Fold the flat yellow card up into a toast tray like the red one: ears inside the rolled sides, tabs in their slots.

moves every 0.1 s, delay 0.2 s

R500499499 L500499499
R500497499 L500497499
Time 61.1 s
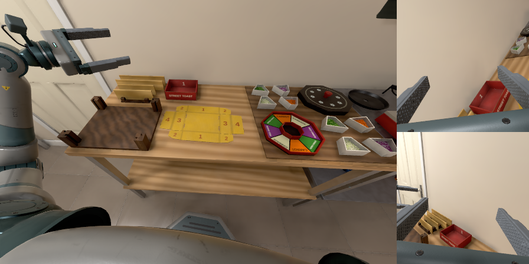C551 R550511344436510576577511563128e650566282 L432548378573510567560538429128e359608286

R500493499e500495500 L500492499e501494501
R501486498e500488500 L500485498e501487501
R501478498e500480500 L501478498e501479501
R501472498e499475501 L501472498e499473502
R500469498e499472503 L501468499e499470503
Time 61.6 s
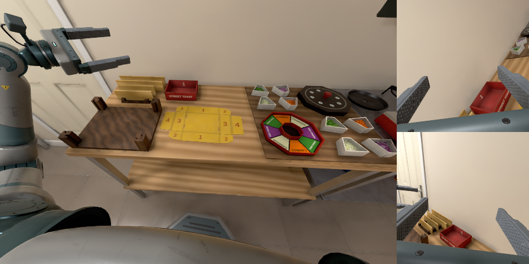C551 R550511344436510576577512563128e650564282 L432548378573510567560538429128e359607286

R500469499e499472502 L500468499e499470503
R500470498e499473502 L500471499e500472502
R501473498e500475500 L500474499e501475500
R501472498e500475500 L500473498e501474501
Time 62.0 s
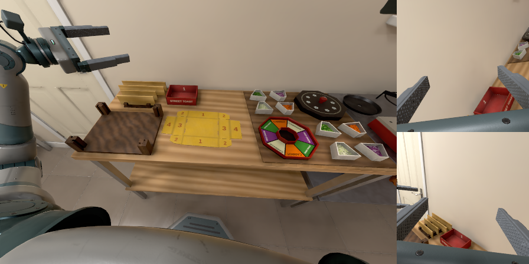C551 R550509344436510576577511563128e650563282 L432546378573510567560538429128e358605287

R501474499e500476500 L501473498e501475501
R500473499e499476501 L501473498e501474501
R500473499e499475501 L501472499e500473501
R500473498e500475501 L500473499e501473501
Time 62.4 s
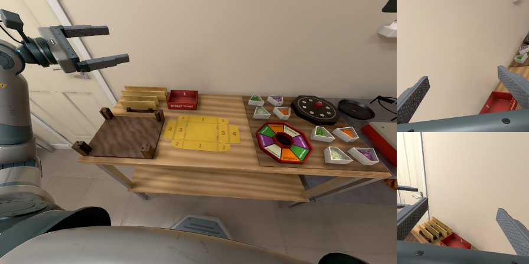C551 R550509344436510576577511563128e650563282 L432546378573510567560538429128e358606287

R500473498e500475500 L500473499e501474501
R501473498e500475500 L500473498e501474501
R501473499e500475500 L501473498e501474501
R501475499e500476499 L501474499e501475500
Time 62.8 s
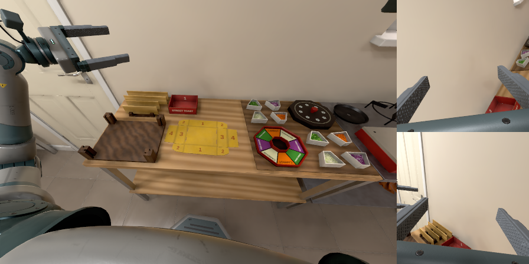C551 R550509344436510576577511563128e650563282 L432546378573510567560538429128e358606287

R500478498e501479498 L500478499e502478498
R500485498e501485498 L500485499e502485498
hold
hold
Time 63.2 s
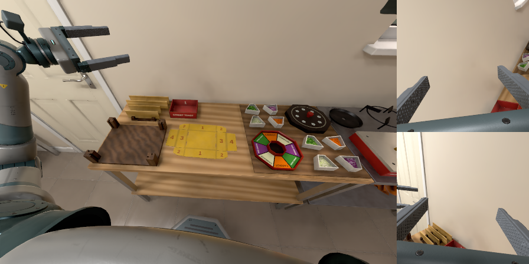C551 R550510344436510576577512563128e650565282 L432547378573510567560538429128e358607286

hold
hold
B496496506
B486487520
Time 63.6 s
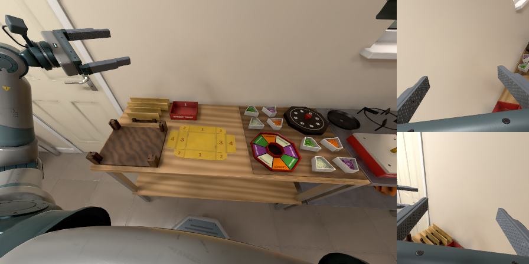C551 R550511344436510576577512563128e650566282 L432548378573510567560538429128e358608286

B474475536
L503494492 B466466548
R505496491 B462462553
B464465551
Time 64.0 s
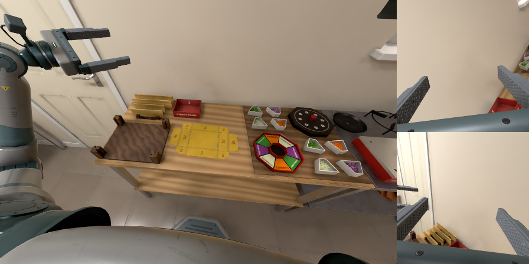C552 R550511343436510576577512563128e652565279 L432549377573510567560537429128e360608278

B471472541
B483483526
hold
hold
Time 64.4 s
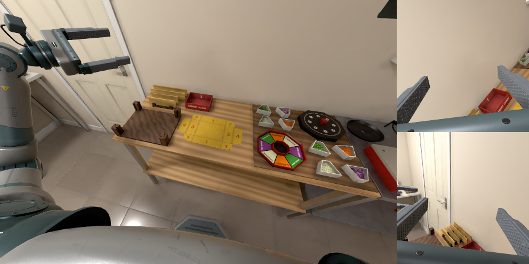C551 R550511344436510576577511563128e649566284 L432547378573510567560538430128e358608287

hold
hold
hold
hold
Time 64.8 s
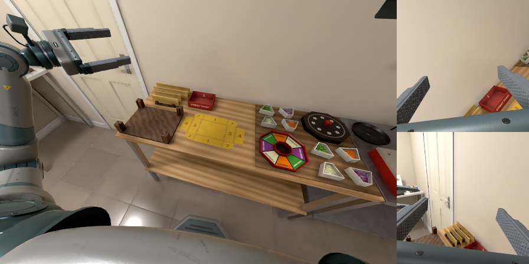C551 R550511344436510576577512563128e651565281 L432548378573510567560537429128e359608285

hold
hold
hold
hold
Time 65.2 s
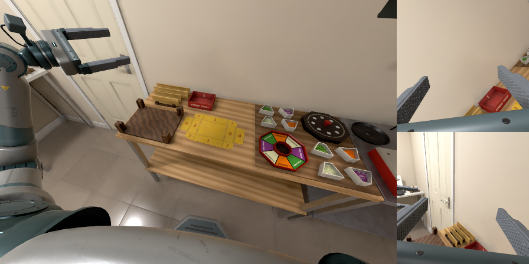C551 R550511344436510576577511563128e650566282 L432548378573510567560538429128e358608286

hold
hold
R503517501498497496500 L511508496503502504492
R505535505496493492500 L522518493505504508483
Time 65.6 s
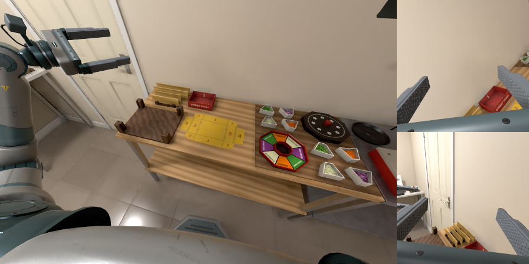C551 R550511344436510576577511563128e650565282 L432548378573510567560538429128e358608286

R508555508495491489500 L534528491506506511500
R511564510494490489500 L541533489507507512492
R512574511494490488500 L546539487507507513500
R513580511494490488500 L549543486507507513492
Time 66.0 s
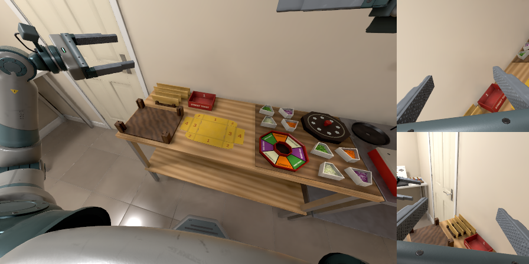C551 R552523346432519571573507568128e653573276 L439554376575513565553546429103e360611286

R513587512494490488500 L552547486507507513500
R514591513494490488500 L554550485507507512492
R515595514494490488500 L555554485507507512500
R515597514494490487500 L556556485507507512491
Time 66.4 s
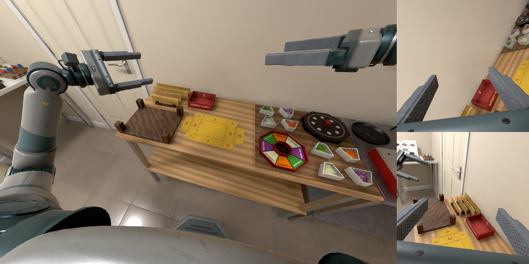C551 R556551350428533561565503576128e655585267 L456569372578520560539559430087e365618287

R515599514494490487500 L556557485507507512500
R515599514494490487500 L555557485507507513492
R514598513494490488500 L553557485507507513500e535531502
R514596512494490488500 L551557486507507513492e536530500
